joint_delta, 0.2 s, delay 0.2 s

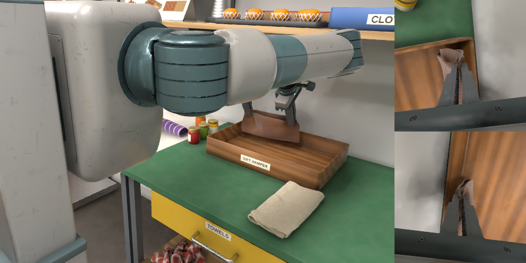R joints 92 15 -110 66 71 -54 -28, 868 -96 139, 53 1 -85, -85 0 -53, 7. L joints 78 17 -81 67 52 -70 -36, 867 103 141, 53 0 -85, 85 1 53, 7. Torso joints 714. Base. Camera -268 -530 529, 72 59 -36, 64 -77 3

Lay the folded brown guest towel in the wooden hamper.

R451469509404515528440498 L478466489408505555463498 T501 B500500500
